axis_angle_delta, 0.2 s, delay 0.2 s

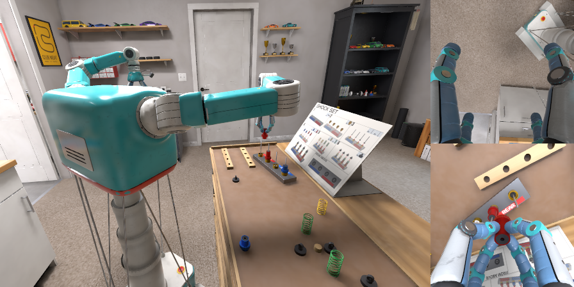R 499 -381 1038, -1 0 -100, 85 -53 -1, 14, tips 0 -14 122, 14 0 122, 0 14 122, -14 0 122. L 368 328 1179, -1 0 -100, 0 -100 0, 126, tips 0 73 123, 73 0 123, 0 -73 123, -73 0 123. Base. Camera -344 -677 1327, 77 52 -37, 55 -83 -4

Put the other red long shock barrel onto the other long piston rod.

right position: 2.0 2.3 -0.6; rotation: 0.00 0.00 1.00 28.2; gripper: 0.0; thumb: 0.0 1.0 -0.5; index: -1.6 0.0 -0.9; middle: 0.0 -1.5 -0.8; ring: 1.6 0.0 -0.9
left position: 0.0 0.0 0.0
base: 0.0 0.0 0.0
